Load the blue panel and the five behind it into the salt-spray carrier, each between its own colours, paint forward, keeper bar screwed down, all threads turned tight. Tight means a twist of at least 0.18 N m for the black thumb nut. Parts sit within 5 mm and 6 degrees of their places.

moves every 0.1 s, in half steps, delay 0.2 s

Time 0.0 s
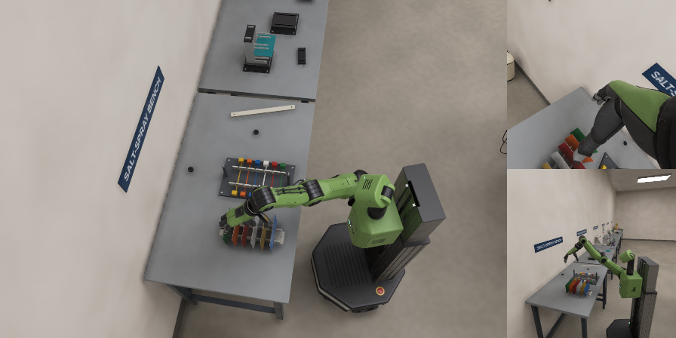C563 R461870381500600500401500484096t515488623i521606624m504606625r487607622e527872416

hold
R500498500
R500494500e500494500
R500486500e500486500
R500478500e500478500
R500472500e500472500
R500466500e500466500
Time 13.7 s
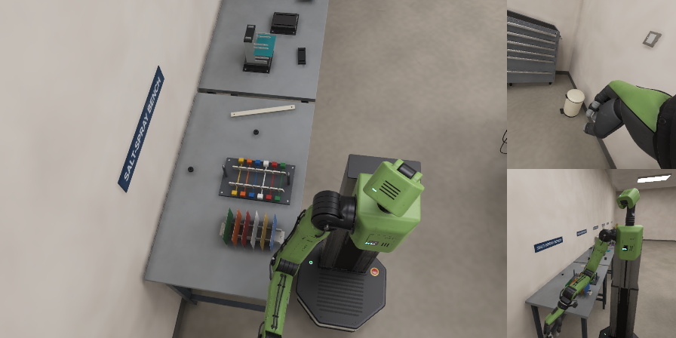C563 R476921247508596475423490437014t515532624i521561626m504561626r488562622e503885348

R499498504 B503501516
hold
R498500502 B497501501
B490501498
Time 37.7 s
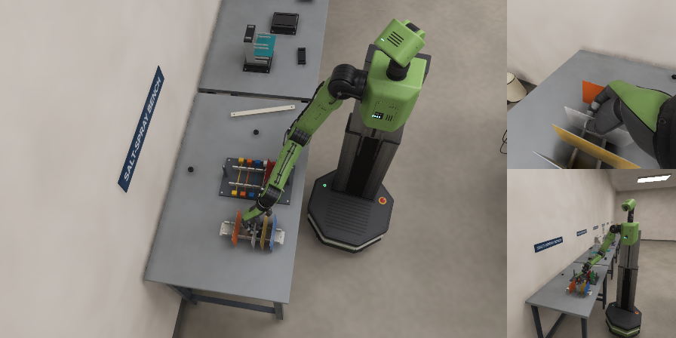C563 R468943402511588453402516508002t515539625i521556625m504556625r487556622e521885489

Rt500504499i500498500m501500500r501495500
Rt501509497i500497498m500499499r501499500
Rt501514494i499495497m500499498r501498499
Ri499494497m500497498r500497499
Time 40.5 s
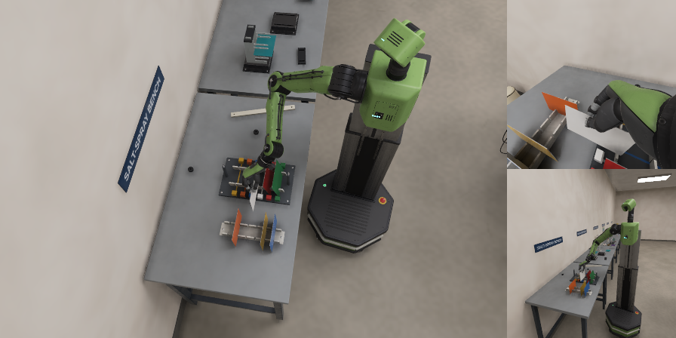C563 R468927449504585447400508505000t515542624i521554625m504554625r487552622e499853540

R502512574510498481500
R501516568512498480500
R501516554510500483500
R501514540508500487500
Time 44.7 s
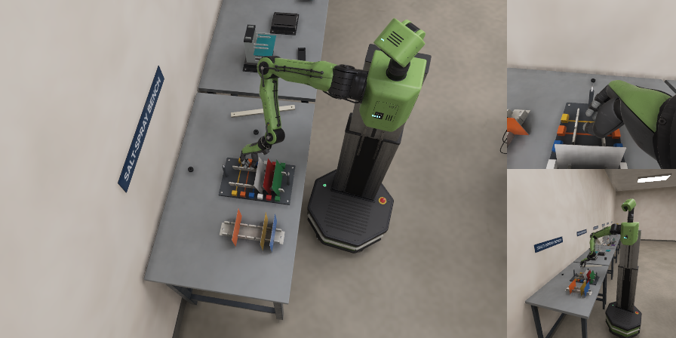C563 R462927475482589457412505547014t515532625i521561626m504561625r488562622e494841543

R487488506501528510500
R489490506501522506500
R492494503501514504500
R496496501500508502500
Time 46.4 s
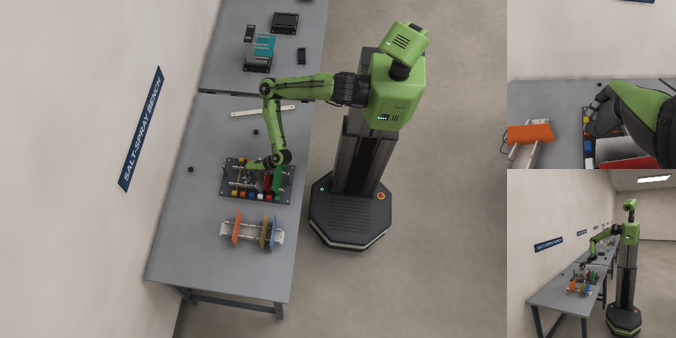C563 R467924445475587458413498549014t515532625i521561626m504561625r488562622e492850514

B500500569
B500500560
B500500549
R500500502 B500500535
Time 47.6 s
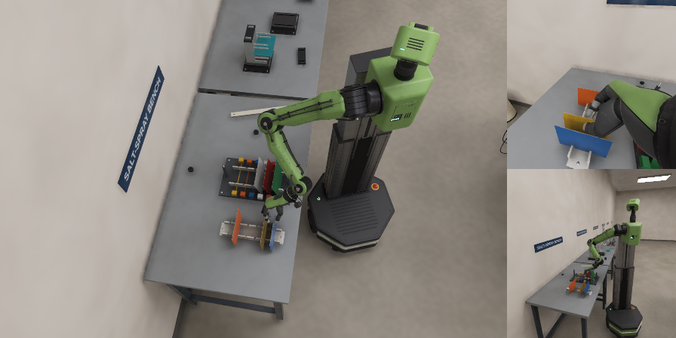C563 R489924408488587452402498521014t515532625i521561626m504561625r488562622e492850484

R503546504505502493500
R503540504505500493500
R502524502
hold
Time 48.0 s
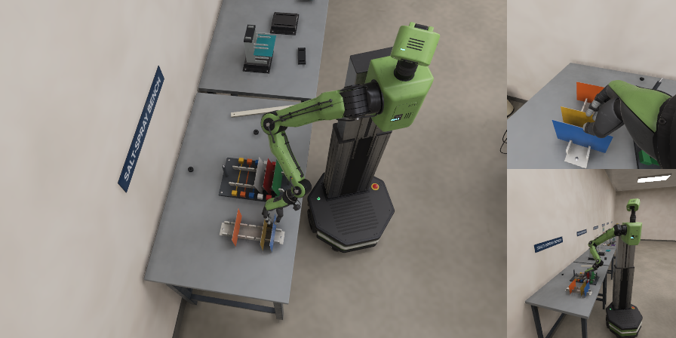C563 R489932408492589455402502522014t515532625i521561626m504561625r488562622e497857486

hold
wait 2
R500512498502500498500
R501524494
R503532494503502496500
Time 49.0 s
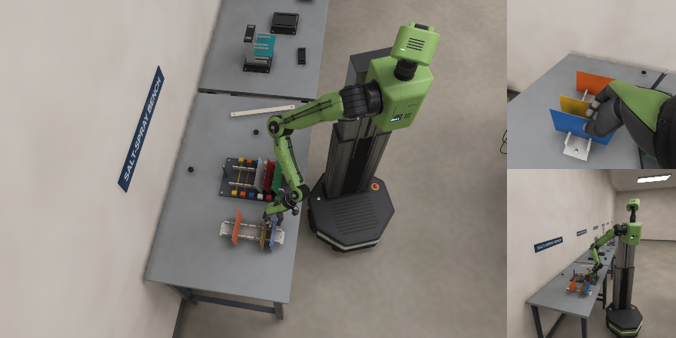C563 R490941407495591458403506522014t515532625i521561626m504561625r488562622e502864486

R502504500500500498500t500506499i500494499r500494500
R502500500t500506500i500494500m500495500r500494500
Rt500505500i500495500m500495500r500495500
Rt500503500i500496500m500495500r500499499
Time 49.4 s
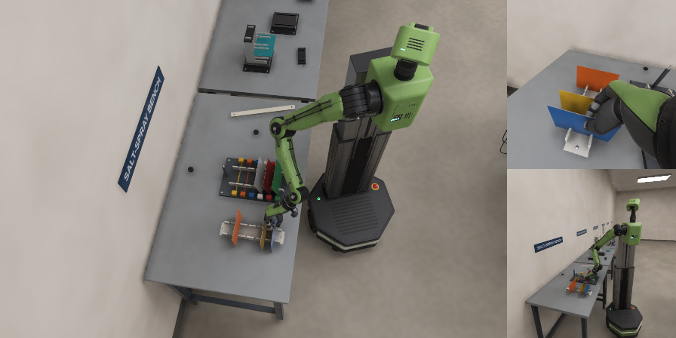C563 R490943407497590458403508522003t515538624i521555625m504557625r488556622e503865486

Rt500504499i500498499m501500500r500497499
Rt501509497i500497499m501500499
Rt501513495i499495498m500498498r500498499
Rt501513495i499494497m500497498r501496498
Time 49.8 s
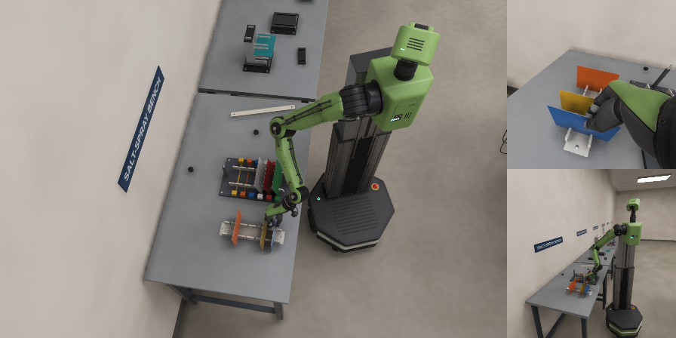C563 R490943407497590458403507522000t515539625i521553626m504554626r487554622e503865486

R500498500500500500500t501513495i499493497m500496498
R500486498503496504500r501497499
R499472494505490507500r500497499
R499460492508486511500
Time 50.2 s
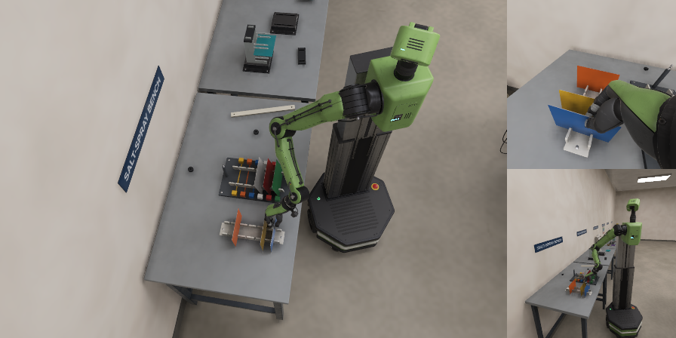C563 R490942407497591458402506521000t515541624i521552625m504554625r488554622e503865486

R499454492508486513500
R499458492506486511500
R499468494505488509500
R500482498
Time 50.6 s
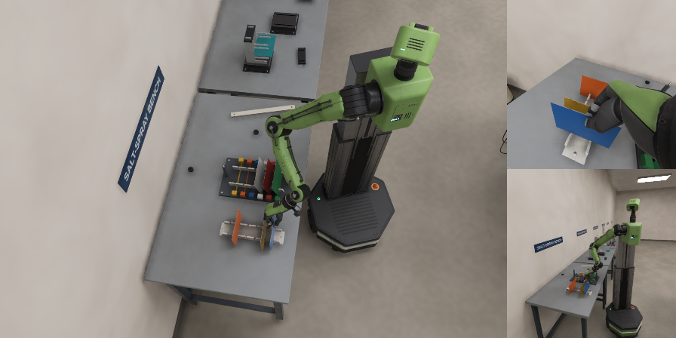C563 R490934405493592462401498511000t515541624i521553626m504553625r487552622e498859484

hold
hold
hold
hold
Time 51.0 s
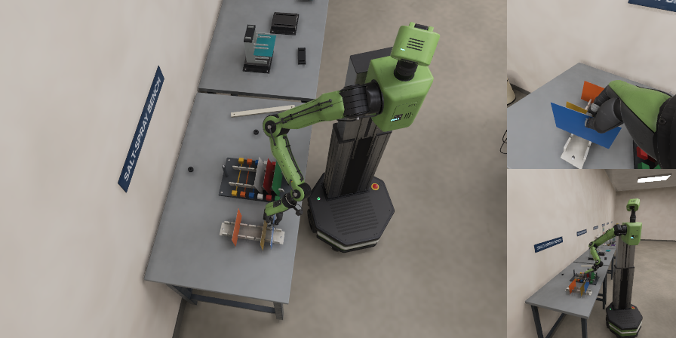C563 R489931405492593463400495508000t515541624i521553626m504553625r487552622e497858484

R506484503498496502500
R513462506497490504500
R522436513495484507500
R528420516495480511500t501512496i500491497
R532420516497480510500
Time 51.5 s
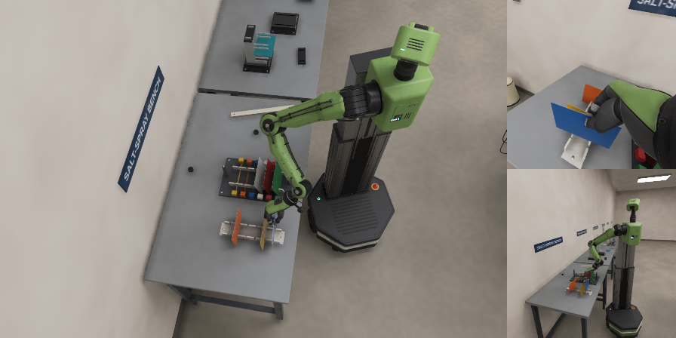C563 R492924406492592461400493502000t515541624i521553626m504553625r487552622e491849483

R532428512498482512500
R525450509499488510500
R519470506499492506500
R508486503
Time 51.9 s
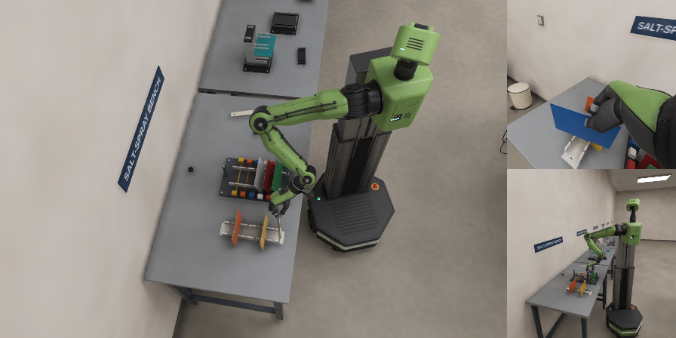C563 R498909409490590458402485490000t515541624i522553626m504553625r487552622e484826469

hold
hold
hold
B500500493
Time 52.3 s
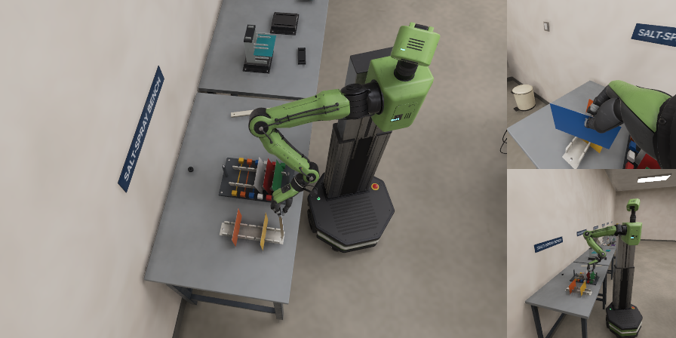C563 R499908409490590457402484489000t515541624i522553626m504553625r487552622e483823466

B500500481
R500500502 B500500465
B500500452
R499498506 B500500440
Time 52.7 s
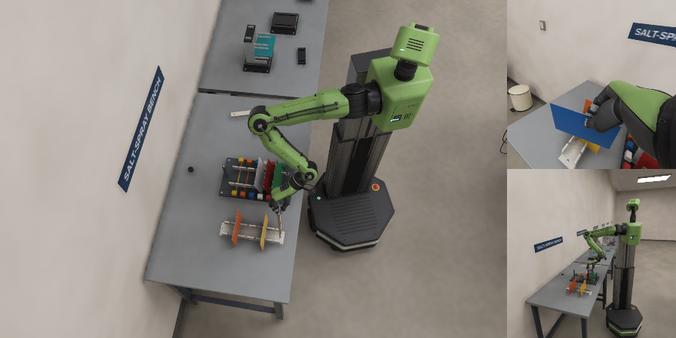C563 R494908414488590458402483494000t515541624i522553626m504553625r487552622e482824472

R499498504 B500500432
B500500426
B500500423
B500500422
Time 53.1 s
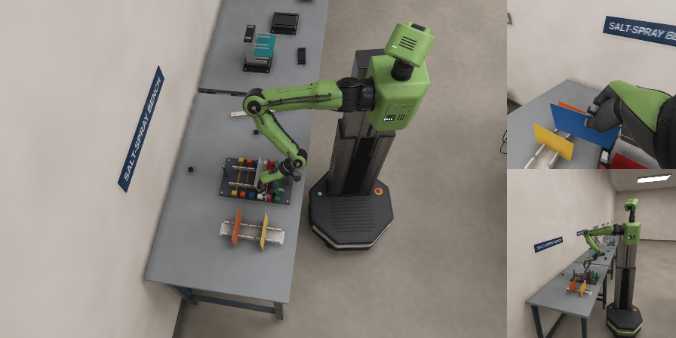C563 R480908437480590461402483512000t515541624i522553626m504553625r487552622e478823495

B500500424
B500500429
B500500437
B500500448
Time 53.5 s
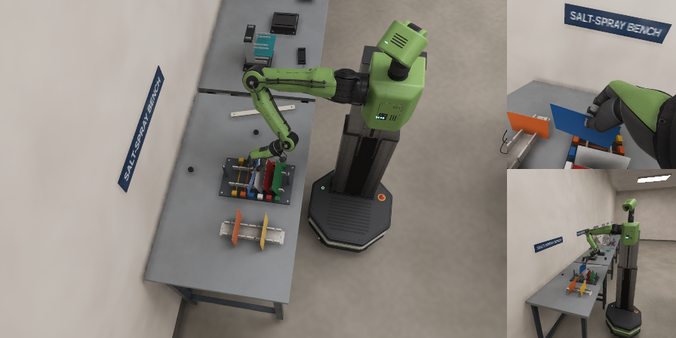C563 R469908466472590466407484533000t515541624i522553626m504553625r487552622e480823522

B500500460
B500500474
B500500488
R501498496i498491496m500498499r501500500
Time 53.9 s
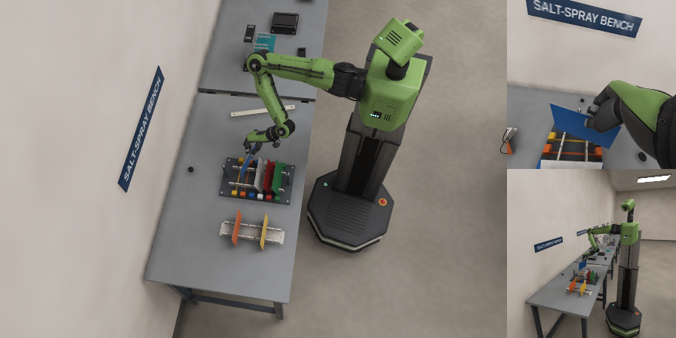C563 R465908483468590470412483544000t515541624i522553626m504553625r487552622e483822538

hold
hold
R500500500
hold
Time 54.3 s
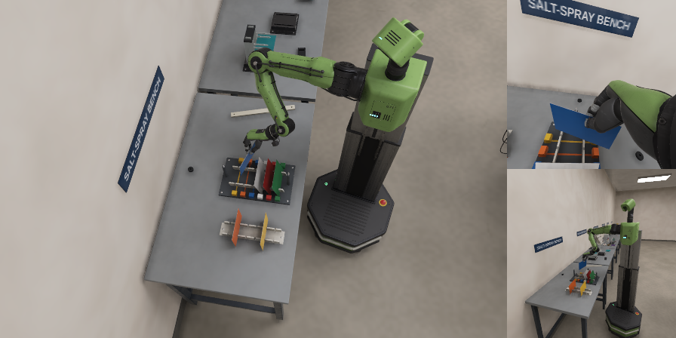C563 R466908483468590470412483545000t515541624i520553626m504553625r488553622e484823539

hold
hold
R497512496499496496500
R495526495499492490500
R491542491496488484500
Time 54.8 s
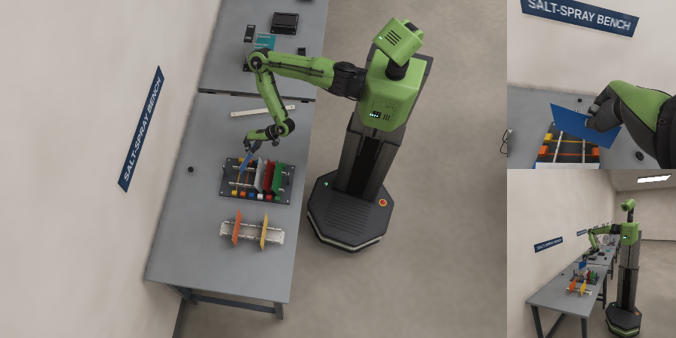C563 R465908483468590470412484544000t515541624i520553626m504553625r488553622e484824539

R487552492493484481500
R483556490493480479500t502513496m500498500r499500500
R483554492493480477500
R485550494491480477500
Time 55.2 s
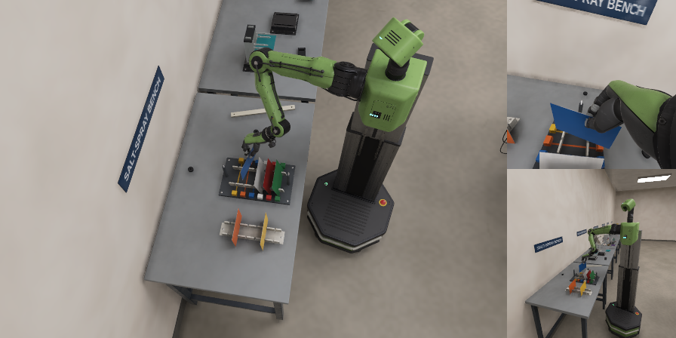C563 R463917481482592465407496536000t515541624i520553626m504553625r488553622e485824540

R485544496491480479500
R488538498489480481500
R490532501490482483500
R492524503490486487500
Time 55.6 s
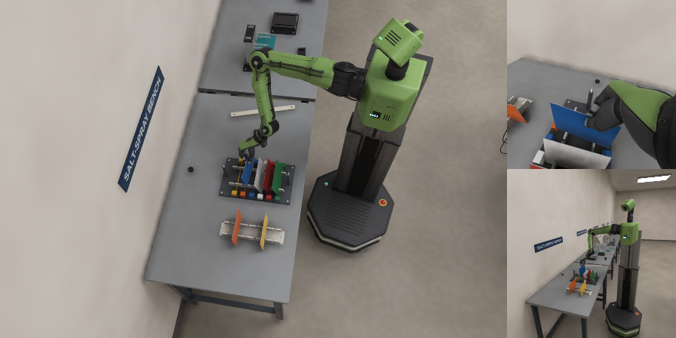C563 R461927480502591458403512522000t515541625i520553626m504553626r487553622e486825542

R494514501493492493500
R498506500496496497500
hold
hold
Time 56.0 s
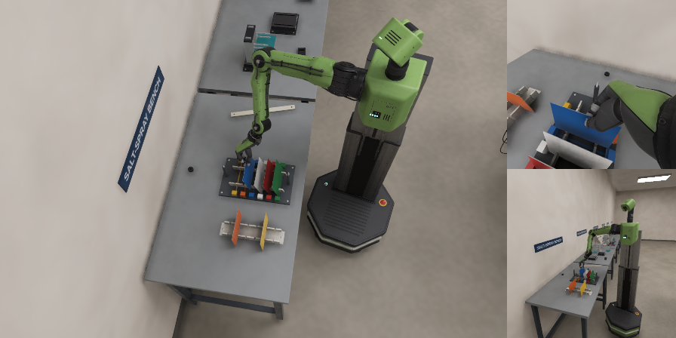C563 R459932480513587453403521512000t515541625i520553626m504553626r487553622e488828544

hold
R503508504498502500500
R507516507496504501500
R509524507494504503500
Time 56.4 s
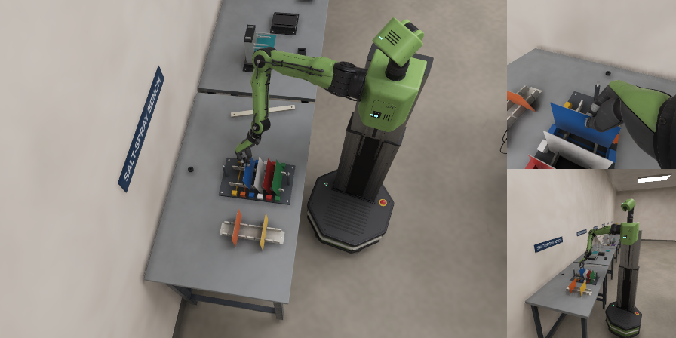C563 R460932480514587453403522512000t515541625i520553626m504553626r487553622e489829545

R511526505
R512528502496502503500
R512530498499500504500
R509528495
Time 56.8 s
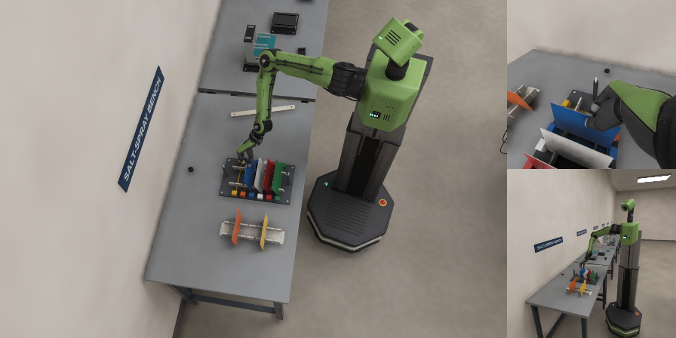C563 R461937482512586450403521513000t515541625i520553626m504553626r487553622e497839551

R505520495
R503510496t501512495m500497498
R502504500500502500500
R500502502
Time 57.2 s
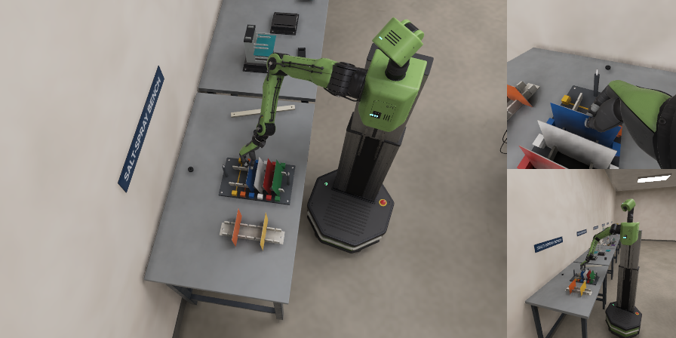C563 R463942481510586449403519513000t516541625i520553626m504553626r487553622e503847553

R500502502500500500500
hold
Rt500512496i500491497r500498499
Rt500509497i500493497m500498499
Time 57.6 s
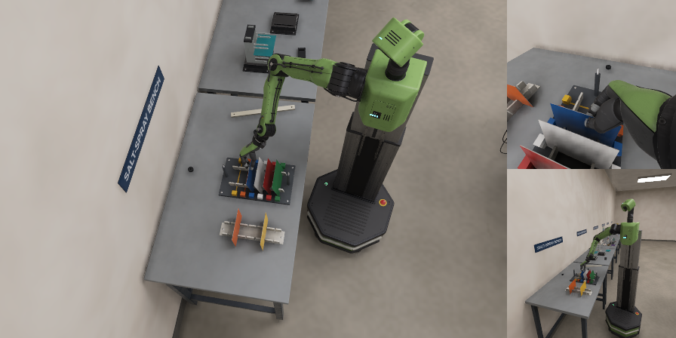C563 R463942480510586449403519513000t516541624i521553626m503553625r487553622e503848553

R500500502t500503499i500498499m500499500r500499500
Rt500499500i499501500m500501500r500501500
R500498502t500498500i499502500m500502500r500503500
R500496500t500497500i500503500m500504500r500505500
R496486501502500500500t500496500i500504500m500505500r500505500
R494476501t500494500i500506500m500506500r500507500
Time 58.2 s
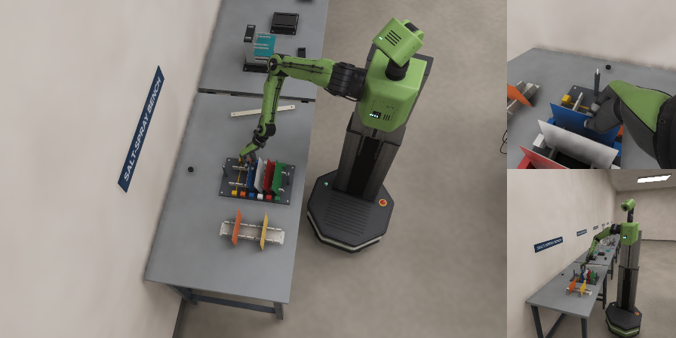C563 R463942481510586449403519514001t516539625i520555626m503555625r487555622e503847553

R492466501504498499500t499495500i500505500
R490462497506498499500i501503500
R487462479503498504500m501501500
R483466462499500508500
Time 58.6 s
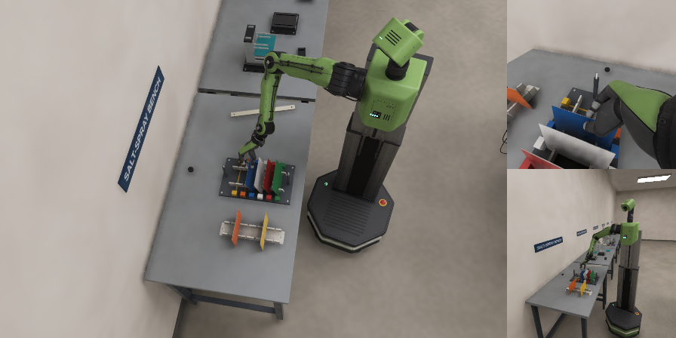C563 R462937481510587451403519513013t515533625i520561626m503561625r487562622e495837550

R482476440492500515500
R481486420488502518500
R482496406488502518500
R479500398490502515500
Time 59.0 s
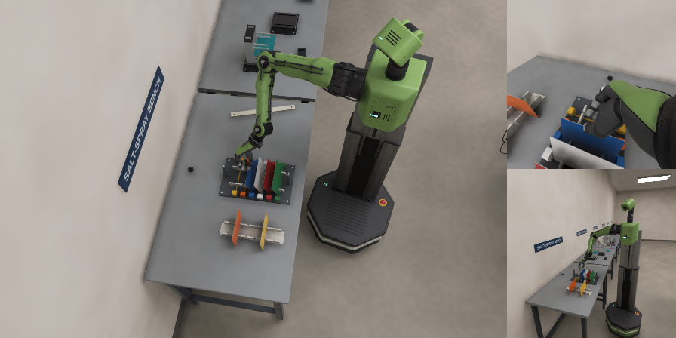C563 R458931472504586450402512513014t515533624i521562626m504561625r487562622e496843548

R476502392493504511500
R476502390495504509500
R476500392497502504500
R474500394496502503500
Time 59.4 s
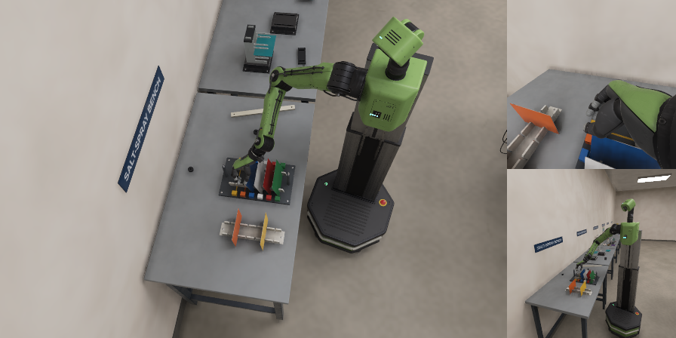C563 R453931451495583444401504515014t515533624i521562626m504561625r487562622e507867536

R476502396
R479504398498502498500
R483508403499500496500
R491510412499500494500
